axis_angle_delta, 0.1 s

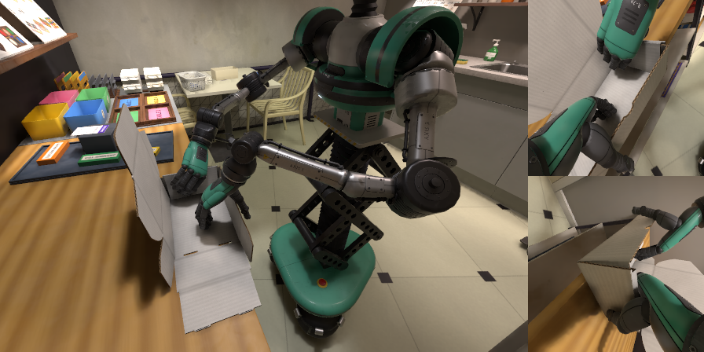R 579 33 853, 67 -8 -73, -4 99 -15, 11, tips 18 35 123, 21 63 125, 5 60 123, -12 56 121, -27 59 109. L 480 191 847, -18 8 -98, -90 38 20, 87, tips 15 5 124, 21 -97 125, 4 -97 125, -13 -98 122, -28 -98 106. Base. Camera 543 657 1291, -27 -78 -57, -94 33 0

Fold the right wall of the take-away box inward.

right position: 0.1 -0.2 -0.5; rotation: -0.90 0.33 -0.29 0.5; gripper: 0.0; thumb: 0.0 2.9 -1.4; index: -0.1 -1.9 -0.7; middle: 0.0 -0.8 -0.3; ring: 0.0 0.0 -0.1; little: 0.0 0.1 0.1
left position: 0.0 0.0 -1.2; rotation: 0.30 0.95 -0.11 0.3; gripper: 8.6; thumb: 0.0 -0.1 0.0; index: 0.0 0.0 0.0; middle: 0.0 -0.1 0.0; ring: 0.0 0.0 0.0; little: 0.0 -0.1 0.0
base: 0.0 0.0 0.0
